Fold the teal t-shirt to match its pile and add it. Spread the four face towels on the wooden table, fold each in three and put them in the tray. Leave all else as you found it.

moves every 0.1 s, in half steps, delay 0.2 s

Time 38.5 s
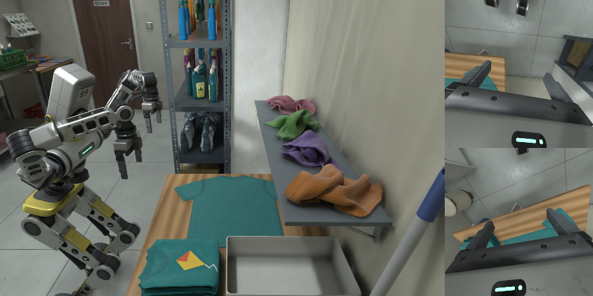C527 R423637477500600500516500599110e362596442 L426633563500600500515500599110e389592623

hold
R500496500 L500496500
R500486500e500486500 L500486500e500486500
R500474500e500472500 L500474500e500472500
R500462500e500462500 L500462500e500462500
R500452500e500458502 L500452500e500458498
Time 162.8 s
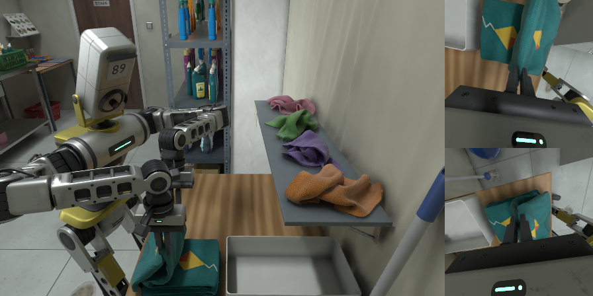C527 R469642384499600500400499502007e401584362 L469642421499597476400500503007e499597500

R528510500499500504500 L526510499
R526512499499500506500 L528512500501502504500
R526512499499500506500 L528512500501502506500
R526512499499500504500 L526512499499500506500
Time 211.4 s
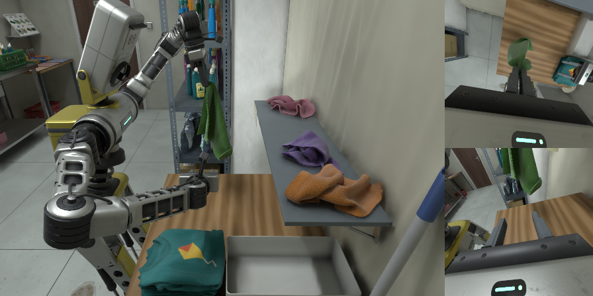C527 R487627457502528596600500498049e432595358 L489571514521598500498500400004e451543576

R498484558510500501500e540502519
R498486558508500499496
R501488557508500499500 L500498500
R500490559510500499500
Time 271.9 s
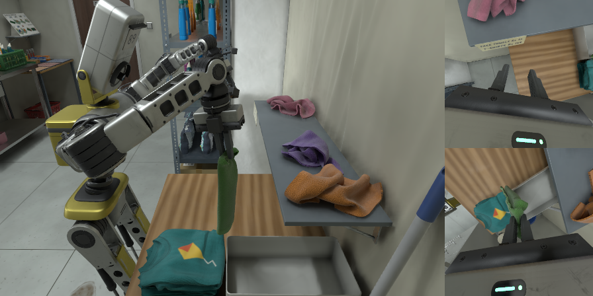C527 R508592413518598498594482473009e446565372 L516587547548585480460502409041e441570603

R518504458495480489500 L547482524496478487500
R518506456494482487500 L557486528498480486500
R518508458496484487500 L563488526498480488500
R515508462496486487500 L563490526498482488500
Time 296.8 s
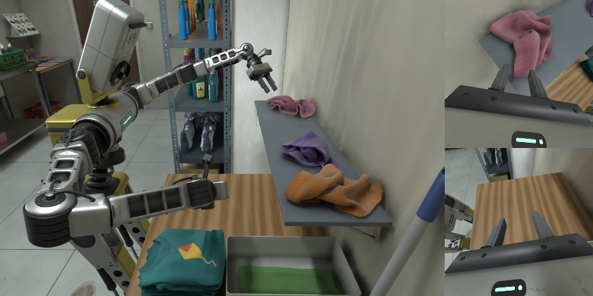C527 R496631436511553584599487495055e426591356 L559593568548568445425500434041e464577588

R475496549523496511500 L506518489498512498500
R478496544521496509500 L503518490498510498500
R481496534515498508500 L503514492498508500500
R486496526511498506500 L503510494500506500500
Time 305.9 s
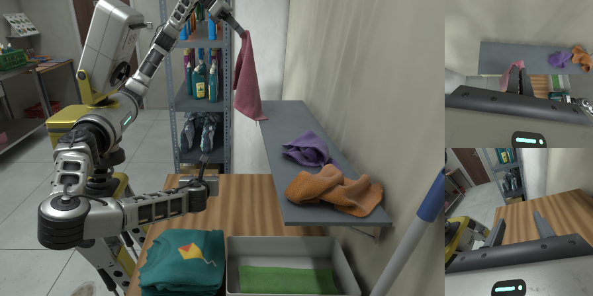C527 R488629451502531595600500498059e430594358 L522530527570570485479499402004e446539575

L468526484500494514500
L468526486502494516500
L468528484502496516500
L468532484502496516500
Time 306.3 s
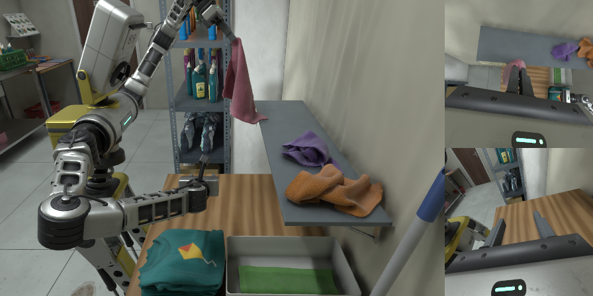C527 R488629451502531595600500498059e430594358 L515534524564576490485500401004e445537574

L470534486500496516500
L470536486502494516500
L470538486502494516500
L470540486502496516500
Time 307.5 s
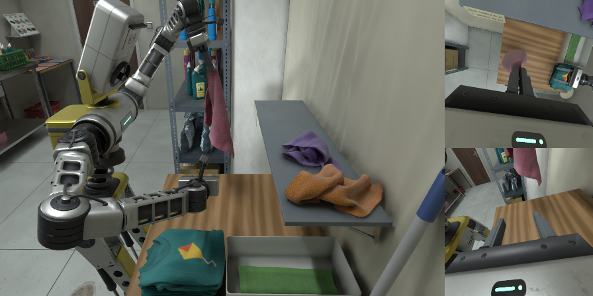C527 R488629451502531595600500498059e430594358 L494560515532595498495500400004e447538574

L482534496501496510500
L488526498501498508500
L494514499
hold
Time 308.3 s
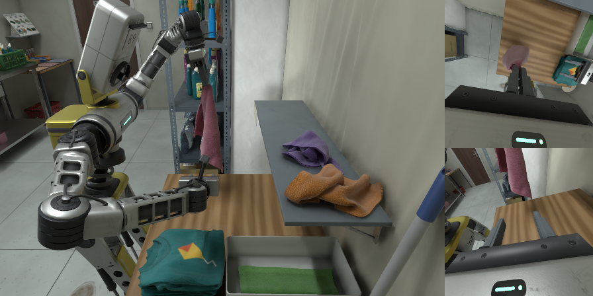C527 R488629451502531595600500498059e430594358 L489571514521598499498500400004e449541576

hold
hold
hold
hold
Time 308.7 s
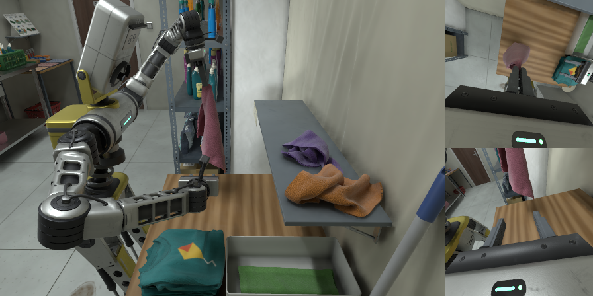C527 R488629451502531595600500498059e430594358 L489571514521598499498500400004e449541576

hold
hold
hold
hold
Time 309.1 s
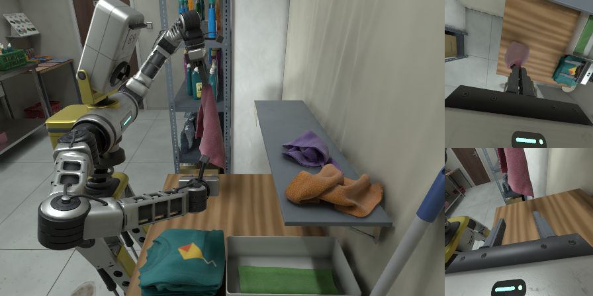C527 R488629451502531595600500498059e430594358 L489571514521598499498500400004e449541576

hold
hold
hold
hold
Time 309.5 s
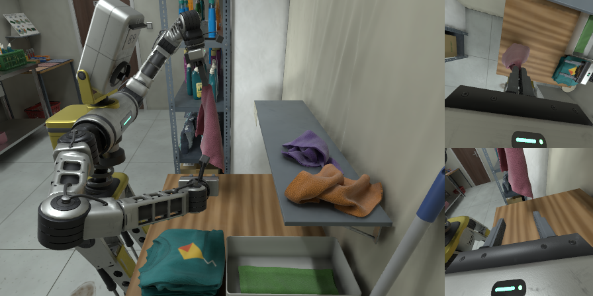C527 R488629451502531595600500498059e430594358 L489571514521598499498500400004e449541576

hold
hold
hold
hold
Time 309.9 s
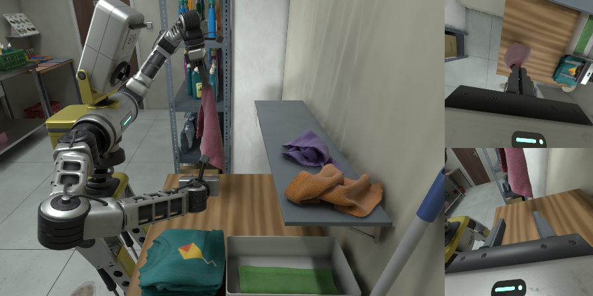C527 R488629451502531595600500498059e430594358 L489571514521598499498500400004e449541576

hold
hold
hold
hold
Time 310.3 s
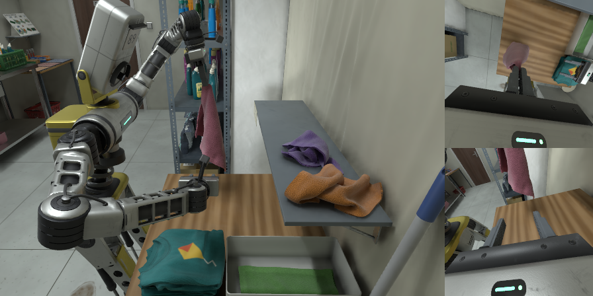C527 R488629451502531595600500498059e430594358 L489571514521598499498500400004e449541576

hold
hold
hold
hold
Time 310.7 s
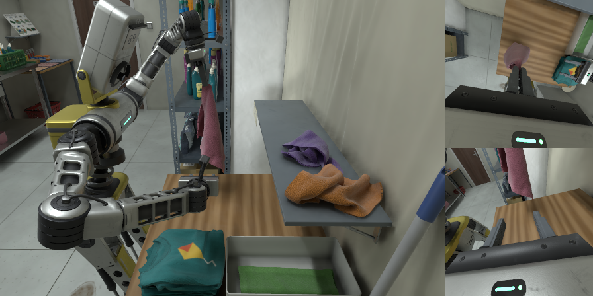C527 R488629451502531595600500498059e430594358 L489571514521598499498500400004e449541576

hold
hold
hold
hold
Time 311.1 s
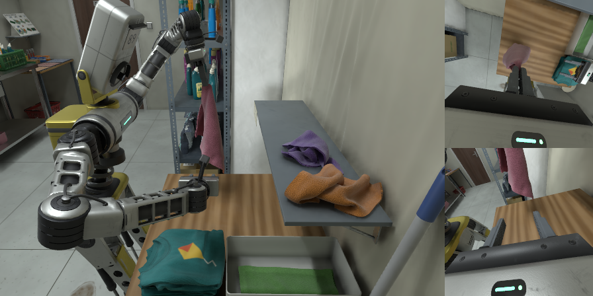C527 R488629451502531595600500498059e430594358 L489571514521598499498500400004e449541576

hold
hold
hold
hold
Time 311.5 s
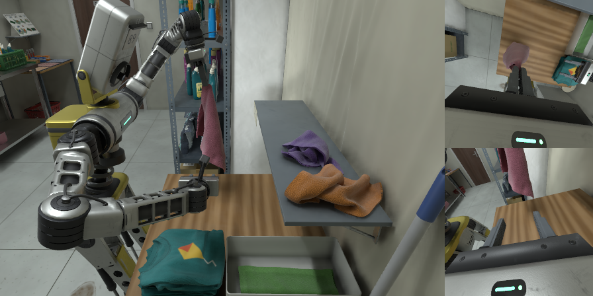C527 R488629451502531595600500498059e430594358 L489571514521598499498500400004e449541576

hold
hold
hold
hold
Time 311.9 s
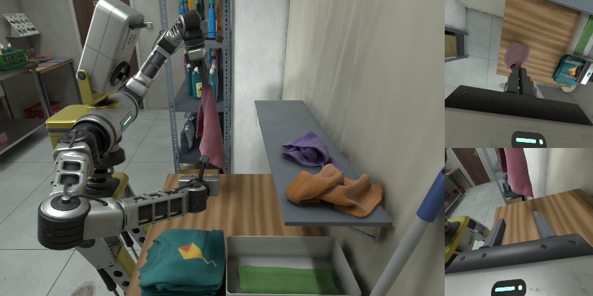C527 R488629451502531595600500498059e430594358 L489571514521598499498500400004e449541576

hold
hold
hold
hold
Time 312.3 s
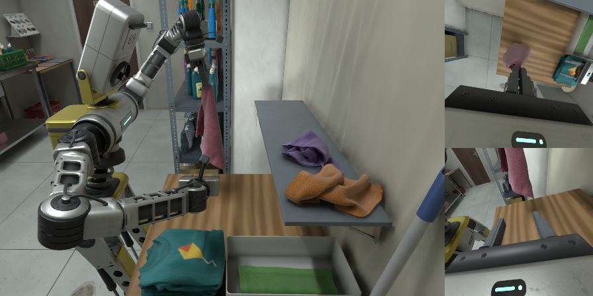C527 R488629451502531595600500498059e430594358 L489571514521598499498500400004e449541576

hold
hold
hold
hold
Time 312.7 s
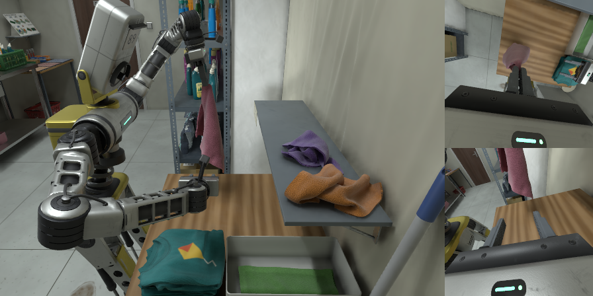C527 R488629451502531595600500498059e430594358 L489571514521598499498500400004e449541576

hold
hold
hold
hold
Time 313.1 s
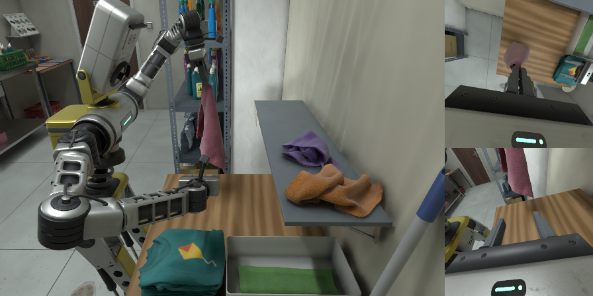C527 R488629451502531595600500498059e430594358 L489571514521598499498500400004e449541576

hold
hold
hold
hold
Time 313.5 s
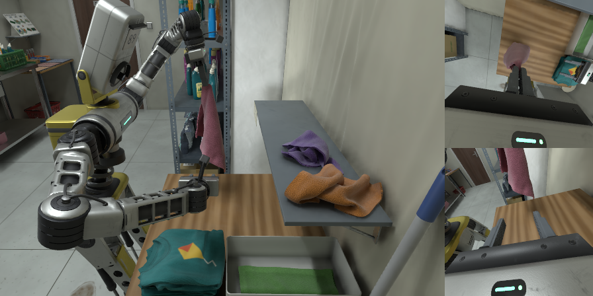C527 R488629451502531595600500498059e430594358 L489571514521598499498500400004e449541576

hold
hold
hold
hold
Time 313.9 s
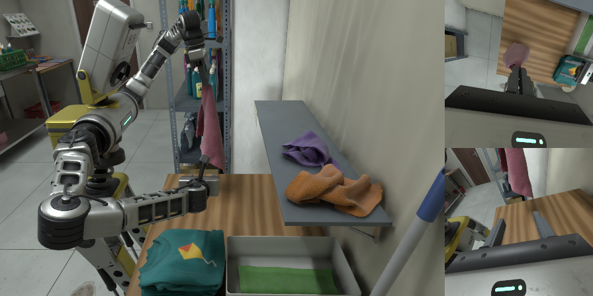C527 R488629451502531595600500498059e430594358 L489571514521598499498500400004e449541576

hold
R491498511502500500500
R481496522504502501496
R474492533506504499500
R470490541506506499494
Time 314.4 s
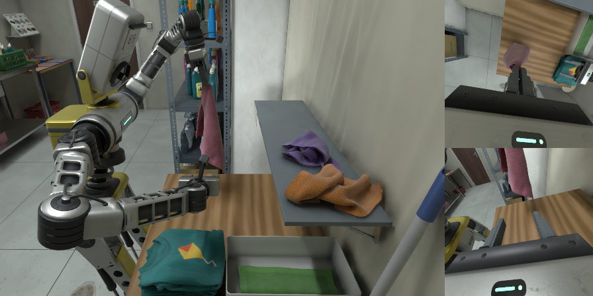C527 R488629451502531595600500498059e430594358 L489571514521598499498500400004e449541576

R467490548506506499500
R465490554508506499495
R466490556508506499500
R470490557508508499496
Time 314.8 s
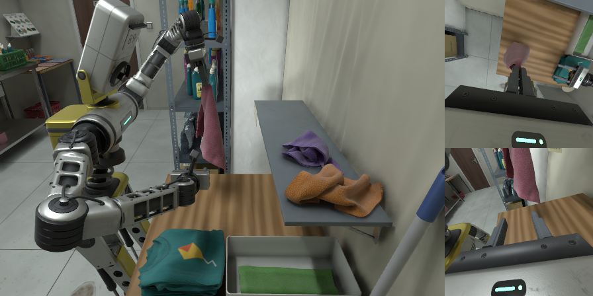C527 R481627461506527596600499494051e429595357 L489571514521598499498500400004e449541576

R476490557508508499500
R481490556508506499496
R485490556508506499500
R488492557510506499496
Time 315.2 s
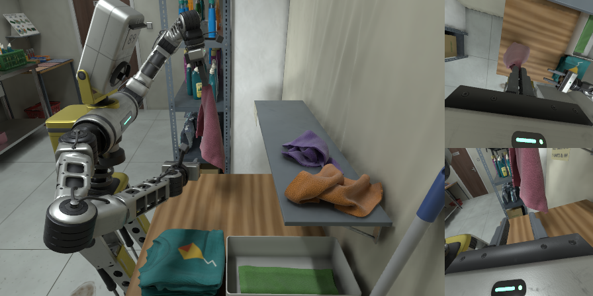C527 R475625473512521597599499488042e433598359 L489571514521598499498500400004e449541576

R492492558510506499500
R499492556508508499497
R503492555506506499500
R507494555504504501500
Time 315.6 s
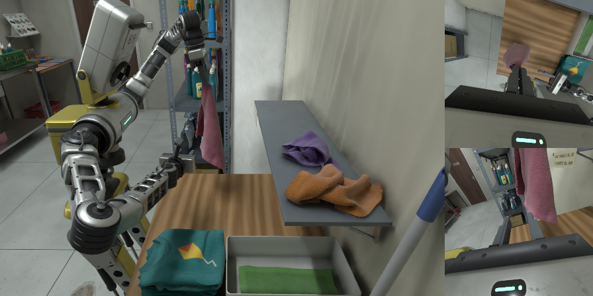C527 R472624484515515598599500484034e442604364 L489571514521598499498500400004e449541576

R509496558
R511496558
R511496554e548508551
R510498548500500500497
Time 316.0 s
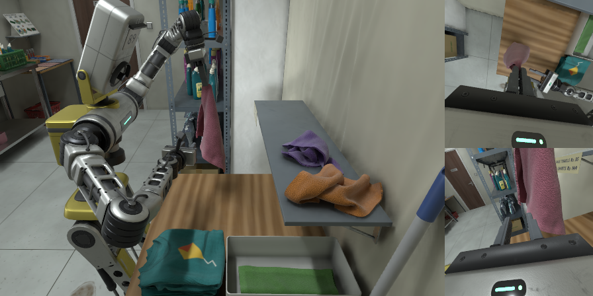C527 R473622498519511598598500481031e454608373 L489571514521598499498500400004e449541576

R507498539
R506498529
R506498517
hold
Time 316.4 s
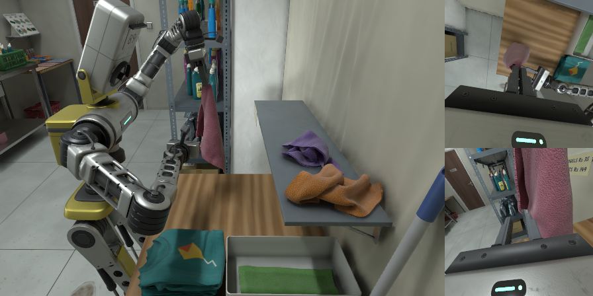C527 R475622509519511598598500481028e463609383 L489571514521598499498500400004e449541576

hold
hold
R499500506
R502502514
R505502523 L500500502
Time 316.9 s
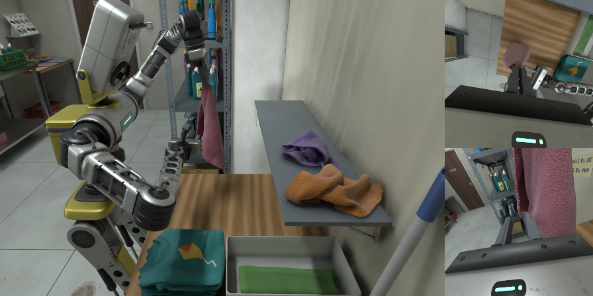C527 R476621511519511598598500481028e465609385 L489571514521598499498500400004e449541576

R508502529
R506500533
R506500533
R505500527
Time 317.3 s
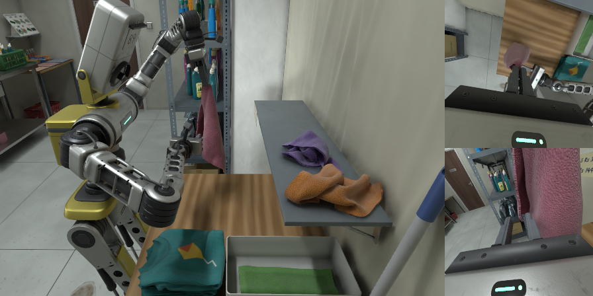C527 R477622515519511598598500481028e468609390 L489571514521598499498500400004e449541576

R504500517
R503500508
hold
R500500500
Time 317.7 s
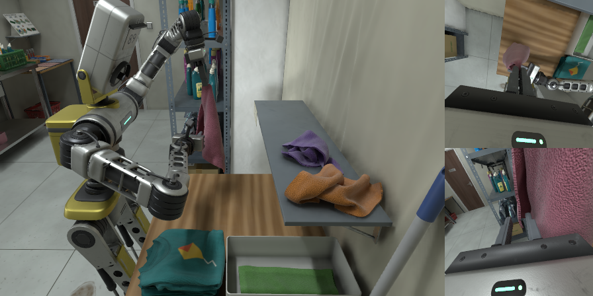C527 R478622521519511598598500481028e471610396 L489571514521598499498500400004e449541576

R498500500500500500492
hold
hold
hold
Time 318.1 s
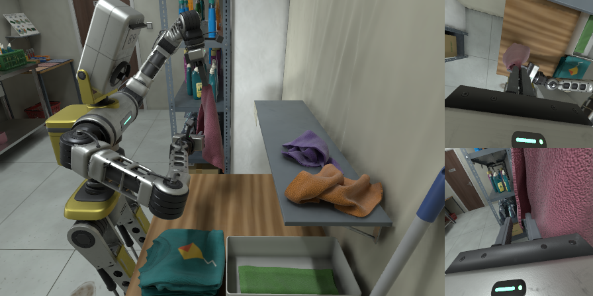C527 R478622522519511598598500481026e471610396 L489571514521598499498500400004e449541576

R500500500500500500492
hold
R500500500500500500488
hold
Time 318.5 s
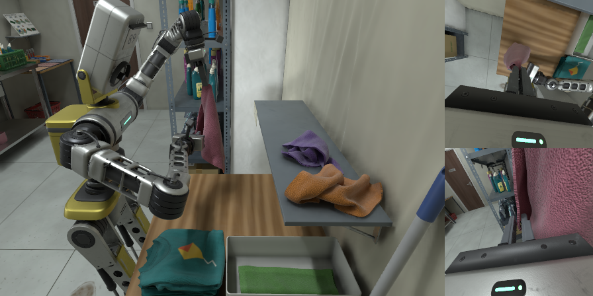C527 R478622522519511598598500481012e471610396 L489571514521598499498500400004e449541576

hold
hold
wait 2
R503502492496500499500 L502500500500496500500
R506502485492500499500 L504502501498492500500
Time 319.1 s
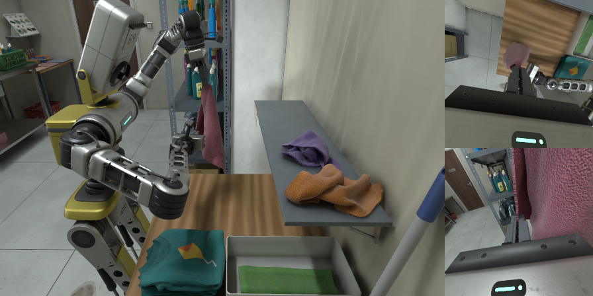C527 R478622522519511598598500481003e471610396 L489571514521598499498500400004e449541576

R507502479488500498500 L506504503496490501500
R505504476488502498500 L507504505496488501500
R505504476486502498500 L507504505496488501500
R508502473484500498500 L508506503496486499500
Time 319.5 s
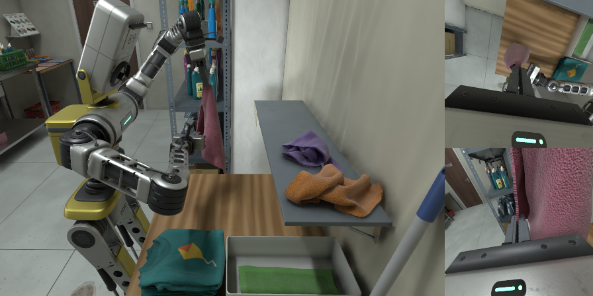C527 R479622519519514597598499481003e472604394 L490572514521598499501499400004e449541576

R510502469484502500500 L510508503496486499500
R510502469482502500500 L510508503494484501500
R510500469480502497500 L509508505494484501500
R512500467480500497500 L509510505494482501500
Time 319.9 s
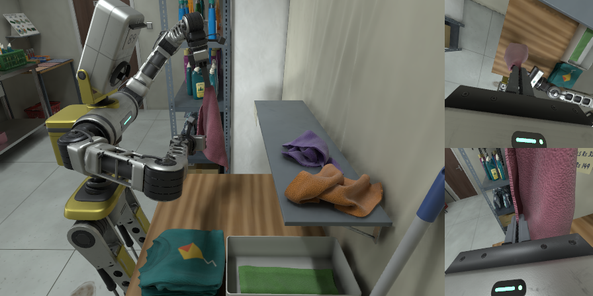C527 R481623513521526594598495480003e471592391 L492573515520598498511495401004e449542577

R511500463478500497500 L509512505494482501500
R513500461478502497500 L512512504494482501500e495500505
R513500463478502497500 L510512503494482501500
R513498463476502499500 L510514503492480501500
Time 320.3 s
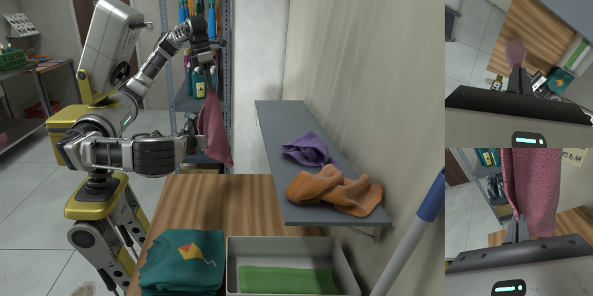C527 R483623507522537590598492480003e467575389 L493575516520598496522491403004e449543578

R515496462474502499500 L510516503492480501500
R515496462474502497500 L512518504492478501500
R515494460476502497500 L512518502494478501500
R517494460476502497500 L510520501494480501500
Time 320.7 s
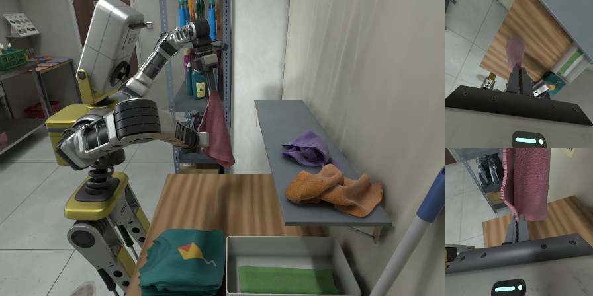C527 R486622497524554581597487481003e460555392 L496578517519598493537486408004e449544580

R517492462474502497500 L510520501492480501500
R515492464474502497500 L510520501492478501500
R514492468476502497500e456452541 L508520499494480501500
R514492470480502499500e471474520 L506518497494482499500
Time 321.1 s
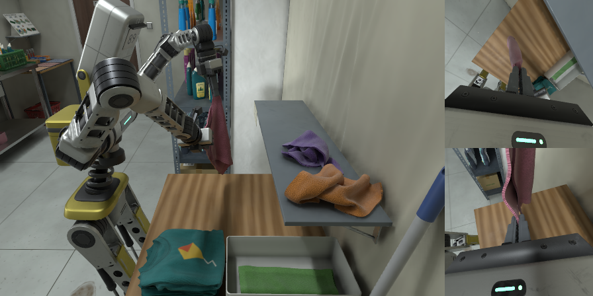C527 R489621488526567570597481482003e449538401 L498583517520598491551482416004e449545581

R514492470480502499500e479484509 L508518497494482499500
R514492468478502497500e481486508 L510522499492482501500
R517490466476502497500e481486510 L508524497492480501500
R519488466474502497500e482488512 L508524497492480501500
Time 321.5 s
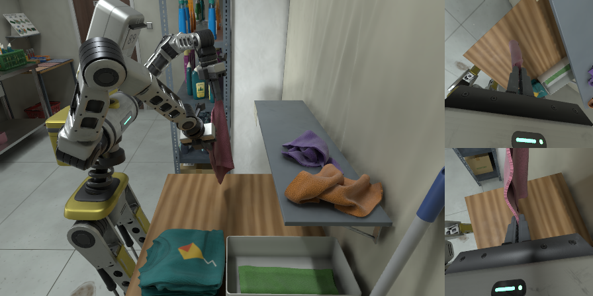C527 R492619481527577557596478484003e442531406 L500587517521597489563478425004e450547582

R518488468474502497500e484488514 L509526495494480501500
R516486470476502497500e486488514 L509526495494480501500
R516486470478502497500e488490513 L509524493494480501500
R516488472478502497500e492494511 L507524493492480501500
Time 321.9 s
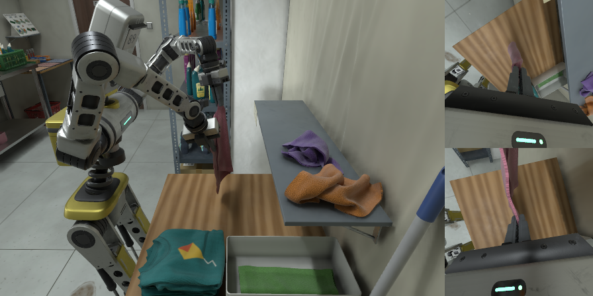C527 R496617474530586542595473487003e438528408 L502592516522597487573475436004e450548583

R516488474478502497500e497496510 L507526493492482501500
R515488476478502497500e501498508 L507524493494482501500
R515486478480502497500e503500506 L507522493494482501500
R513488479480500499500e503500508 L505522491494484501500
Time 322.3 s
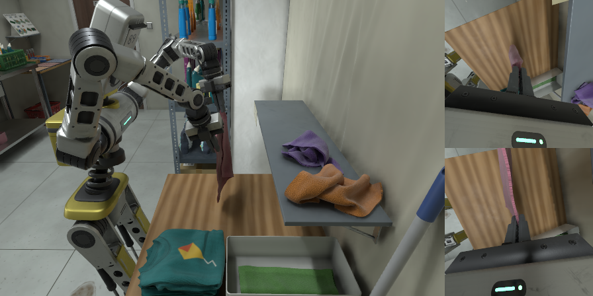C527 R499614468532591527595470491003e437527410 L504598514523596485581473449004e451549583

R513488481482500500500e502498512 L505522493494486501500
R512488483484502498500e502498512 L505522493496486501500
R512488485484502498500e503498508 L505518493496486501500
R510490487486500498500e505500509 L505516493496488499500
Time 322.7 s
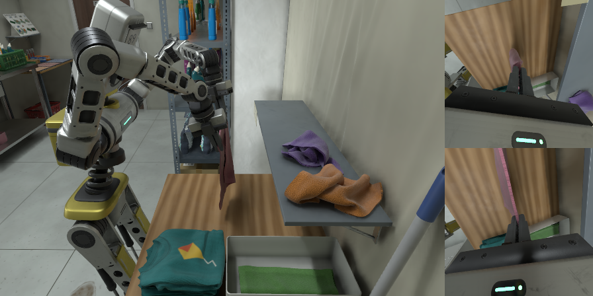C527 R502611464532594514595468494003e437527412 L505602513524596484586472459004e453550582

R509492489488500498500e503502504 L503516492496488499500
R508494489488500498500e506502503 L503514492496490501500
R505494491490500499500e506502503 L503510494498492502500
R504496497
